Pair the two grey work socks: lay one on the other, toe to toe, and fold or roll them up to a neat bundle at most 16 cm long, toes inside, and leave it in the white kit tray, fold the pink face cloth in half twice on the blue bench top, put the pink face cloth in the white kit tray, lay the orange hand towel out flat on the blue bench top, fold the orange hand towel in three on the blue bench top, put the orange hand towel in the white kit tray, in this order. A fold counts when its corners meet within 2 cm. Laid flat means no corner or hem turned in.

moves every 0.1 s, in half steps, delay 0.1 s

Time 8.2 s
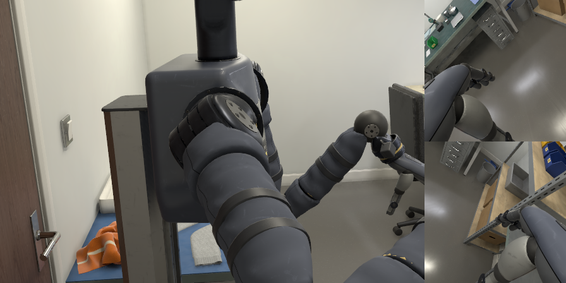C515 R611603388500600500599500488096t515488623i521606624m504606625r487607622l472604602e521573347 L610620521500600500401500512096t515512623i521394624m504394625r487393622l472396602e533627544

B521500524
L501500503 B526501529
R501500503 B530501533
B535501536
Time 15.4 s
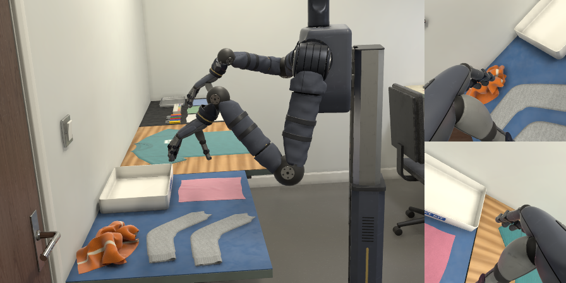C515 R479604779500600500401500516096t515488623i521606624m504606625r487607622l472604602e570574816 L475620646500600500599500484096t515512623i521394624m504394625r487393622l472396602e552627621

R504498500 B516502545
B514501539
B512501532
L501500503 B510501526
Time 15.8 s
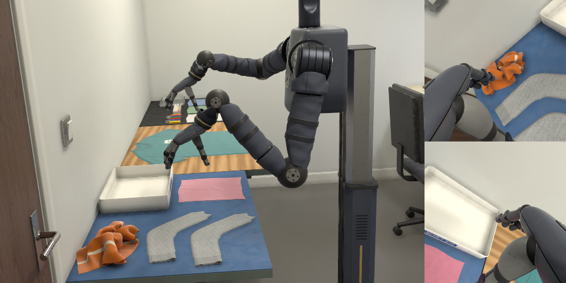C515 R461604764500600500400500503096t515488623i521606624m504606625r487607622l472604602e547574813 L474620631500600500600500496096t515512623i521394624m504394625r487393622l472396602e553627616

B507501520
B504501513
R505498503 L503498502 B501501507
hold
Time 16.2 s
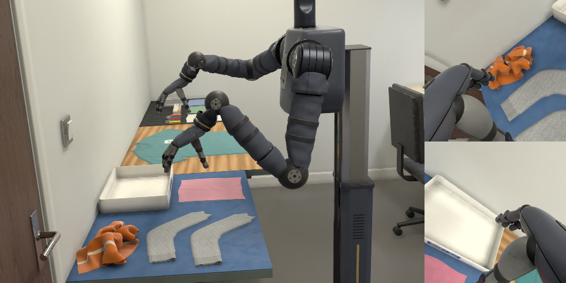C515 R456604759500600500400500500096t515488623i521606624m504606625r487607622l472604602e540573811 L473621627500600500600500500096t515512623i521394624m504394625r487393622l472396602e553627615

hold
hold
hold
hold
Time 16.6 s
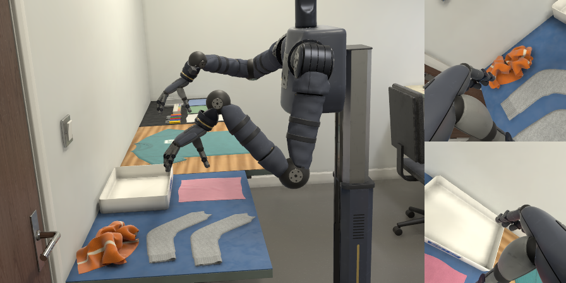C515 R456604759500600500400500499096t515488623i521606624m504606625r487607622l472604602e540573811 L474620627500600500600500501096t515512623i521394624m504394625r487393622l472396602e554627615

hold
hold
B500500500
R500506500e500506500 L500506500e500506500
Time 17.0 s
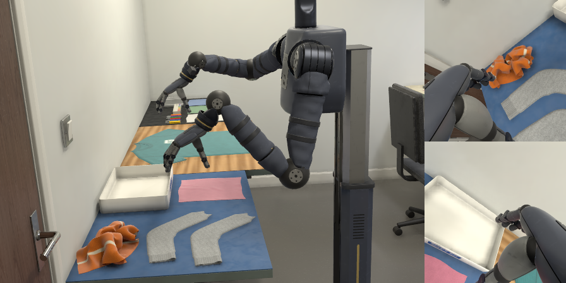C515 R456604759500600500400500499096t515488623i521606624m504606625r487607622l472604602e540573811 L474620627500600500600500501096t515512623i521394624m504394625r487393622l472396602e554627615

R500518500e500518500 L500520500e500518500
R500532500e500534500 L500534500e500534500
R500544500e500542500 L500544500e502542501
R500554500e503546499 L500552500e507544500
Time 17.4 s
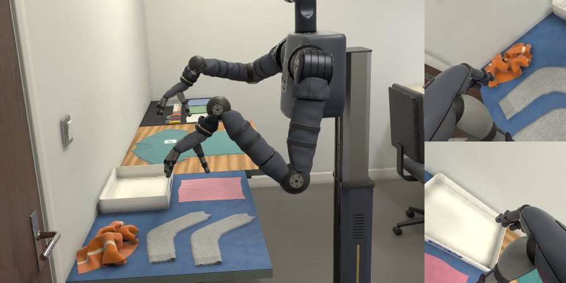C515 R456611759500600500400500499096t515488623i521606624m504606625r487607622l472604602e540580811 L474627627500600500600500501096t515512623i521394624m504394625r487393622l472396602e554634615

R500550500e503544499 L500550500e507542500
R501542498e500540500 L500542500e503540499
R501538498e500538500 L501538498e500540500
R500538500e500540500 L501538498e500540500
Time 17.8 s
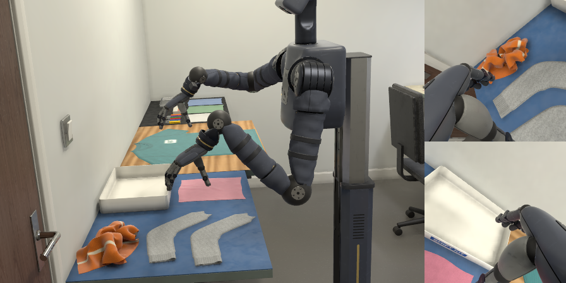C515 R456621759500600500400500499096t515488623i521606624m504606625r487607622l472604602e541589811 L474637627500600500600500501096t515512623i521394624m504394625r487393622l472396602e555643615

R500538500e500540500 L500538500e498540499
R500538500e500540500 L499538502e497540501
R500540500e500540500 L500540500e500540500
R500538500e500540500 L500540500e500540500
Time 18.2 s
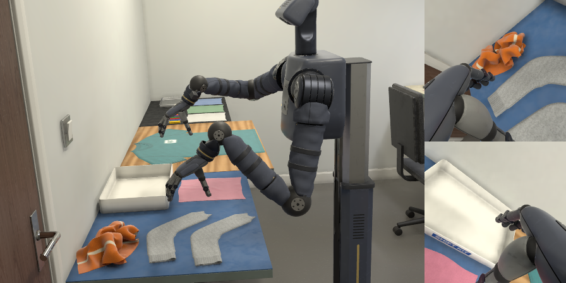C515 R456630759500600500400500499096t515488623i521606624m504606625r487607622l472604602e541598811 L474646627500600500600500501096t515512623i521394624m504394625r487393622l472396602e555652615

R500536500e498538499 L501536498e497540501
R500528500e497536501 L500528500e490538501
R500516500e497524501 L500514500e491524499
hold
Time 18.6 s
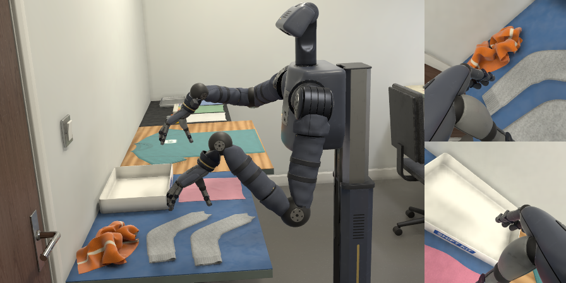C515 R456636759500600500400500499096t515488623i521606624m504606625r487607622l472604602e540605811 L474652627500600500600500501096t515512623i521394624m504394625r487393622l472396602e554659615

hold
hold
hold
L500502500500502500500t500499500i500501500m500501500r500501500
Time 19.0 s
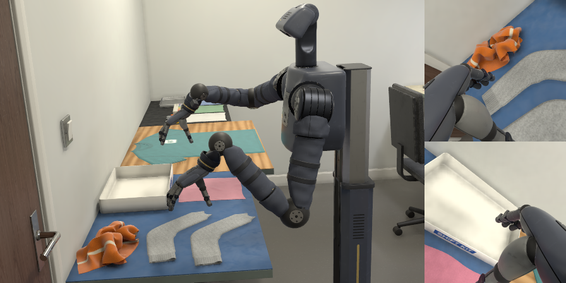C515 R456636759500600500400500499096t515488623i521606624m504606625r487607622l472604602e540605811 L474652627500600500600500501096t515512623i521394624m504394625r487393622l472396602e554659615

L503504495500508500500t500491501i500509501m500509500r500509500l500507504e505498473
L506506490500516500500t500489501i500513501m500512500r500512500l500509505e510494448
R501498498 L507506483500526500500t500485501i500514501m500512500r500512500l501509504e516492449
L510508478500532500500t500487500i500512500m500512500r500512500l501510504e520492458
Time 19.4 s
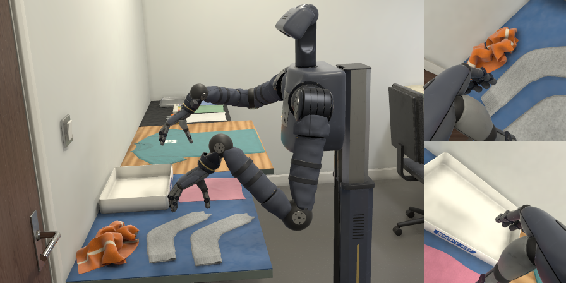C515 R456636759500600500400500499096t515488623i521606624m504606625r487607622l472604602e540606811 L475653626500600500600500492083t515503624i521405625m504403625r488403622l472403606e555658609

L512510479500534500500t500487500i500512500m500512500r500512500l500508503
L511510481502534501500t500488500i500511500m500512500r500512500l500510502
L509510480502534501500t500494500i500505500m500505500r500505500l500506501
L510510478500534500500t500496500i500504500m500505500r500505500l500504500
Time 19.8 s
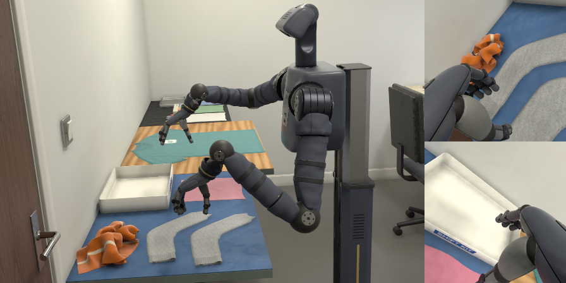C515 R456636759500600500400500499096t515488623i521606624m504606625r487607622l472604602e540605811 L477655621500600500593500463052t515486624i521420626m504418625r488418622l473416610e560656599

L510510478500536500500t500498500m500501500r500503500l500503499
L509508480500536500500t501487498i500508499m500505499
L509508480501534498500t500497500i500503500m500501500
L509510480501534498500t500502500i500499500m500501500
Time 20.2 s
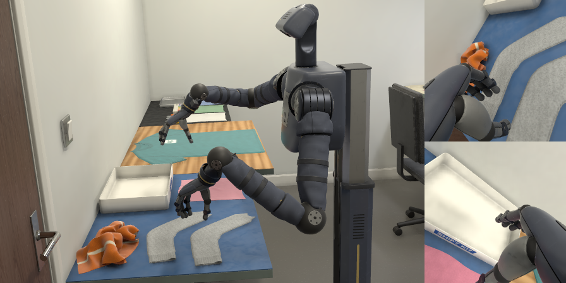C515 R456636759500600500400500499096t515488623i521606624m504606625r487607622l472604602e540605811 L480657616500600500580500439039t516478624i521426625m504422625r488421622l473419609e561653591

L509510480500534500500
L510508478500534500500i500497500e499488478
L512508479500536500500e496488479
L509510480500536500500e495486476
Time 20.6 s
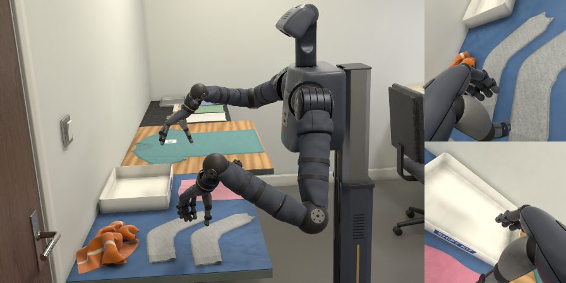C515 R456636759500600500400500499096t515488623i521606624m504606625r487607622l472604602e540605811 L482659612500600500560500420048t515485624i521422625m504421625r488421622l473419609e562650585

L509510480500534500500e493486477
L509508480500534500500e493484477
L509508480500534500500e495476465
L509510480500534500500e496468456
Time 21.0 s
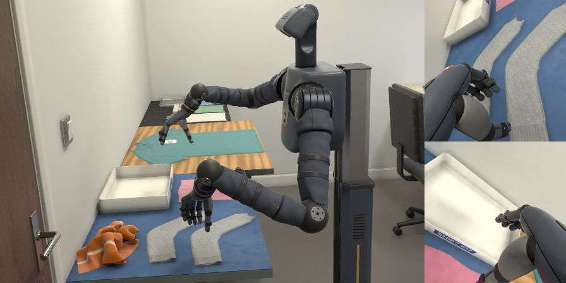C515 R456636759500600500400500499096t515488623i521606624m504606625r487607622l472604602e540605811 L484661607500600500537500407048t515485624i521422625m504421625r488421622l473419609e560646579

L512510479501534498500e494470462
L512508479500534500500e494470466
L507508483500528500500e496470467
L505506487500520500500e495478476
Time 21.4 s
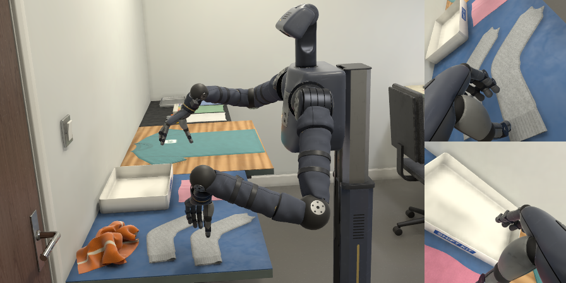C515 R456636759500600500400500499096t515488623i521606624m504606625r487607622l472604602e540605811 L486663603500600500513500401048t515485624i521422625m504421625r488421622l473419609e559639571

L504504493500510500500
hold
hold
hold
R501500498
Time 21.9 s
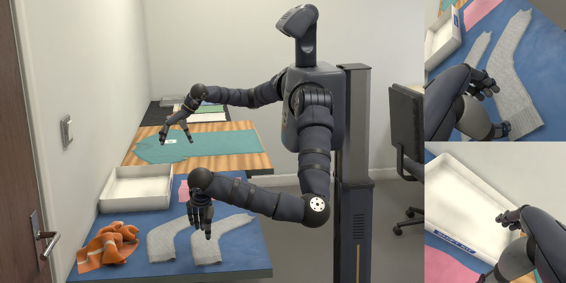C515 R456636759500600500400500499096t515488623i521606624m504606625r487607622l472604602e540605811 L487664602500600500509500400048t515485624i521422625m504421625r488421622l473419609e559638570

R501504491496500500500
R502510476489498498500
R504514458481496496500
R505520440474494494500e492514490
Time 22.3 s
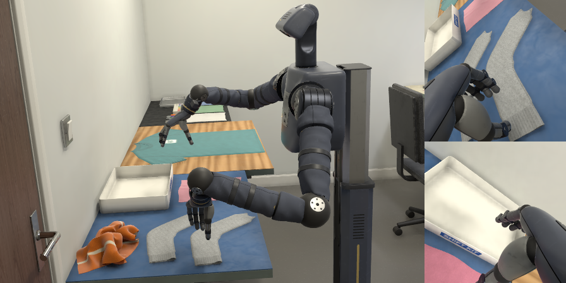C515 R457637755501600495400501498096t515488623i521606624m504606625r487607622l472604602e540606811 L487664602500600500509500400048t515485624i521422625m504421625r488421622l473419609e559638570

R508524426466494491500e493516491
R515522411457494491500e495522488
R518520397449496489500e495526485
R524514389442498484500e493532480
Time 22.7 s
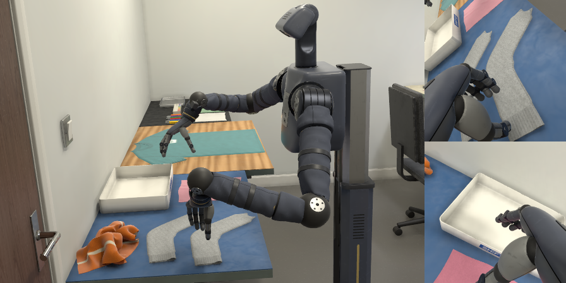C515 R460642733510592462401507492096t515488623i521606624m504606625r487607622l472604602e538612807 L487664602500600500509500400048t515485624i521422625m504421625r488421622l473419609e559638570

R529506380436500479500e494540475
R532494375428504472500e495542474
R532482375422508466500e496542472
R529470383417512460500e500546468
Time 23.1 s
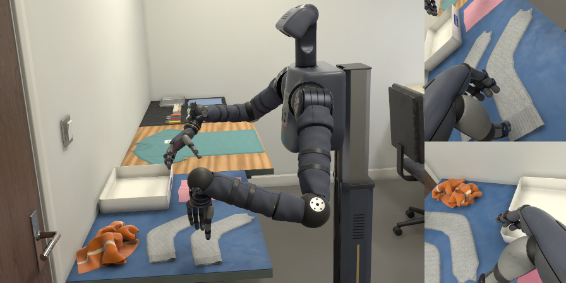C515 R467640704524556421403522487096t515488623i521606624m504606625r487607622l472604602e537621802 L487664602500600500509500400048t515485624i521422625m504421625r488421622l473419609e559638570

R522458395413516454500e504550465
R513452410411522446500e507554460
R501454427409526438500e511554458
R487458446409528430500e513554454
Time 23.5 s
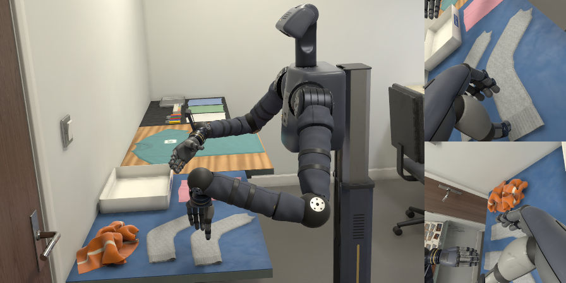C515 R470627683517484403415548477096t515488623i521606624m504606625r487607622l472604602e538632793 L487664602500600500509500400048t515485624i521422625m504421625r488421622l473419609e559638570

R473470468411532422500e515554451
R462488485412534413500e518550450
R457506498412534409500e518546450
R458524508412534405500e518542450
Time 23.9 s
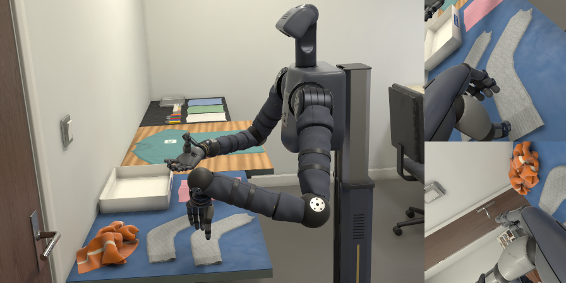C515 R460621680466431436447570453096t515488623i521606624m504606625r487607622l472604602e541643782 L487664602500600500509500400048t515485624i521422625m504421625r488421622l473419609e559638570

R465542512411534402500e515536451
R476554514410532401500e511528453
R490562508410532401500e507524456
R508564502410530404500e501520459 L500500500
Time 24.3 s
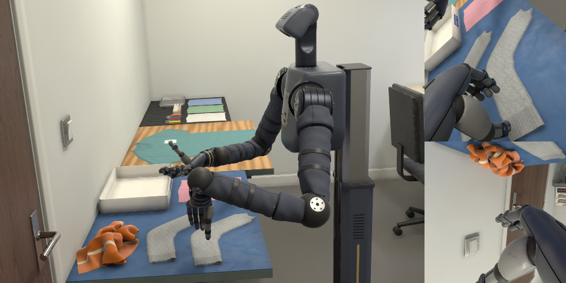C515 R452634685410457495480552417096t515488623i521606624m504606625r487607622l472604602e544650772 L487664602500600500509500400048t515485624i521422625m504421625r488421622l473419609e559638570

R525560494414530410500e498516464
R538552487421528417500e497512466
R548544482428528421500e495510469
R557540478435528425500e494508471
